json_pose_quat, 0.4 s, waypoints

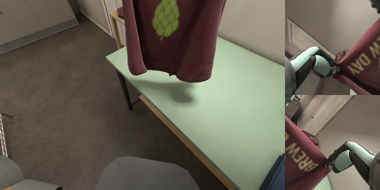R 568 -99 452, 38 3 -93, 92 7 38, 0, tips 13 22 104, 17 34 102, 3 35 104. L 568 100 451, 37 -3 -93, -92 9 -37, 0, tips 14 -24 103, 18 -36 103, 4 -34 103. Base. Camera 180 10 477, 52 11 -85, 15 -99 -4
{"right": {"position": [0.568, -0.099, 0.452], "rotation": [0.130, 0.666, 0.720, 0.143], "gripper": 0.000, "thumb": [0.013, 0.022, 0.104], "index": [0.017, 0.034, 0.102], "middle": [0.003, 0.035, 0.104]}, "left": {"position": [0.568, 0.100, 0.451], "rotation": [0.128, -0.661, 0.726, -0.140], "gripper": 0.000, "thumb": [0.014, -0.024, 0.103], "index": [0.018, -0.036, 0.103], "middle": [0.004, -0.034, 0.103]}, "base": [0.000, 0.000, 0.000]}

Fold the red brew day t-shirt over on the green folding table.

{"right": {"rotation": [0.131, 0.666, 0.720, 0.142], "thumb": [0.016, 0.052, 0.091], "index": [0.014, 0.020, 0.093], "middle": [0.005, 0.028, 0.098]}, "left": {"position": [0.568, 0.101, 0.451], "thumb": [0.016, -0.053, 0.091], "index": [0.015, -0.019, 0.094], "middle": [0.004, -0.028, 0.099]}, "base": [0.043, 0.066, -0.054]}
